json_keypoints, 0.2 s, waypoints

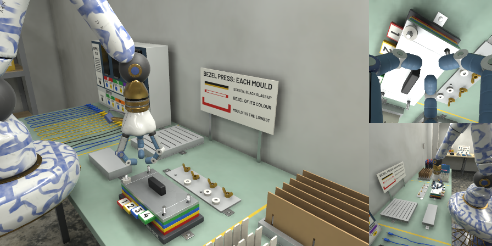R 364 -103 109, -1 0 -100, 100 8 -1, 25, tips 0 -21 133, 18 10 132, -18 10 133. Base. Camera 96 -732 473, 51 78 -35, 83 -55 -2
{"arm": {"points": [365.4, -103.3, 229.0, 341.5, -105.1, 109.2, 386.3, -101.3, 108.7], "thumb": [0.0, -20.8, 132.5], "index": [17.6, 10.1, 132.3], "middle": [-17.6, 10.3, 132.5]}, "base": [0.0, 0.0, 0.000]}

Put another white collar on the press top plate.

{"arm": {"points": [455.2, -120.7, 204.2, 432.3, -122.1, 84.3, 477.4, -118.4, 84.1], "thumb": [0.0, -20.2, 132.4], "index": [17.8, 10.2, 132.5], "middle": [-18.4, 10.2, 132.4]}, "base": [0.3, 0.2, 0.000]}
